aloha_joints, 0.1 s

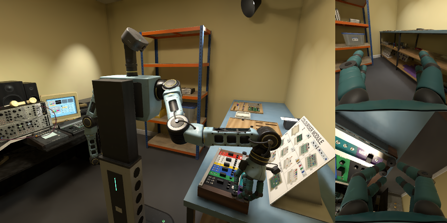R joints -62 22 91 78 56 -109 68, -158 -619 941, -12 23 -97, -88 -48 0, 23, tips 19 -19 131, 19 20 131, -19 18 131, -19 -18 131. L joints -9 34 -80 38 48 96 88, 205 260 733, 83 -54 10, -55 -84 4, 112, tips 19 66 131, 19 -66 131, -19 -66 131, -19 66 131. Torso joints 766. Base. Camera -730 -601 1401, 86 42 -28, 44 -90 -2
[-0.153, 0.601, -1.389, 0.660, 0.836, 1.676, 1.544, 1.00, 0.019, 0.066, 0.131, 0.019, -0.066, 0.131, -0.019, -0.066, 0.131, -0.019, 0.066, 0.131, -1.075, 0.379, 1.591, 1.354, 0.976, -1.908, 1.183, 0.21, 0.019, -0.019, 0.131, 0.019, 0.020, 0.131, -0.019, 0.018, 0.131, -0.019, -0.018, 0.131, 0.766, 0.000, 0.000, 0.000]

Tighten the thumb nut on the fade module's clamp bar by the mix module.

[-0.153, 0.600, -1.389, 0.659, 0.836, 1.676, 1.544, 1.00, 0.019, 0.066, 0.131, 0.019, -0.066, 0.131, -0.019, -0.066, 0.131, -0.019, 0.066, 0.131, -1.122, 0.320, 1.540, 1.482, 0.935, -1.807, 0.652, 0.21, 0.019, -0.020, 0.131, 0.019, 0.020, 0.131, -0.019, 0.019, 0.131, -0.019, -0.019, 0.131, 0.766, 0.000, 0.000, 0.000]
